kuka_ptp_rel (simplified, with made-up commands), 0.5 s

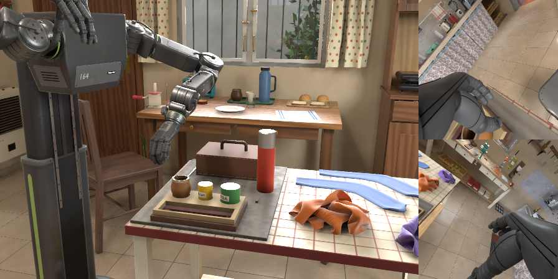R joints 25 116 0 124 105 -66 33, 398 -351 1284, 0 0 -100, 100 0 0, 81, tips 13 -10 103, 18 89 104, 3 90 105, -11 90 102, -24 88 86. L joints 62 44 -96 121 73 -45 -23, 326 30 913, 1 0 -100, 13 99 0, 31, tips 13 -18 105, 18 -61 106, 3 -60 106, -11 -61 102, -23 -62 92. Torso joints 812. Base. Camera 1036 -952 1305, -47 84 -26, 88 48 0

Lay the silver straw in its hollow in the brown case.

L: PTP_REL {A1 1.65, A2 3.44, A3 -1.55, A4 -4.65, A5 20.28, A6 -13.79, A7 -42.90}
L: GRIP(27.7)
L: SET_thumb({thumb_x 0.1, thumb_y -2.4, thumb_z 0.0})
L: SET_index({index_x 0.0, index_y -0.2, index_z 0.3})
L: SET_middle({middle_x 0.0, middle_y -0.6, middle_z -0.6})
